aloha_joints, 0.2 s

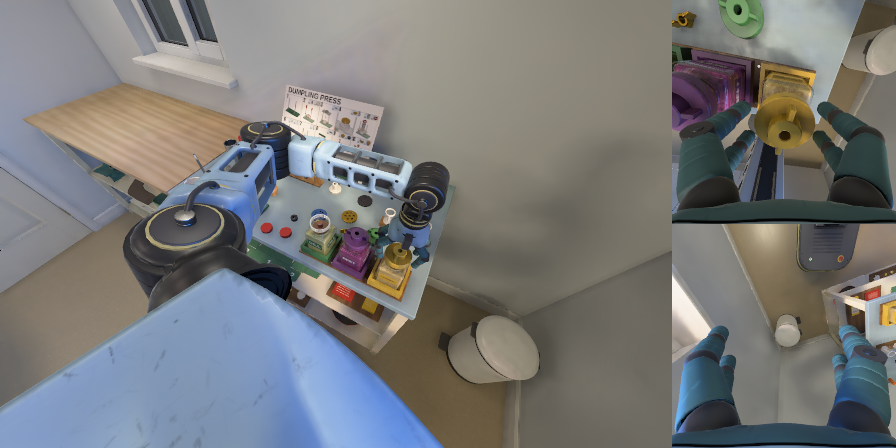R joints 0 110 30 116 -57 106 127, 343 -336 413, 0 0 -100, 0 100 0, 112, tips 19 -66 131, 19 66 131, -19 66 131, -19 -66 131. L joints 73 51 -83 117 -102 90 5, 412 164 144, 0 0 -100, 49 -87 0, 69, tips 19 43 131, 19 -42 131, -19 -42 131, -19 42 131. Torso joints 759. Base. Head 48 52. Camera 103 55 632, 41 46 -79, 74 -67 0
[1.276, 0.882, -1.445, 2.036, -1.782, 1.564, 0.084, 0.62, 0.019, 0.043, 0.131, 0.019, -0.042, 0.131, -0.019, -0.042, 0.131, -0.019, 0.042, 0.131, 0.008, 1.928, 0.526, 2.032, -0.996, 1.843, 2.209, 1.00, 0.019, -0.066, 0.131, 0.019, 0.066, 0.131, -0.019, 0.066, 0.131, -0.019, -0.066, 0.131, 0.759, 0.000, 0.000, 0.000, 0.837, 0.907]

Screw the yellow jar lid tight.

[1.276, 0.882, -1.445, 2.037, -1.784, 1.564, 0.085, 0.44, 0.019, 0.034, 0.131, 0.019, -0.032, 0.131, -0.019, -0.031, 0.131, -0.019, 0.032, 0.131, 0.008, 1.928, 0.526, 2.032, -0.996, 1.843, 2.208, 1.00, 0.019, -0.066, 0.131, 0.019, 0.066, 0.131, -0.019, 0.066, 0.131, -0.019, -0.066, 0.131, 0.759, 0.000, 0.000, 0.000, 0.836, 0.907]
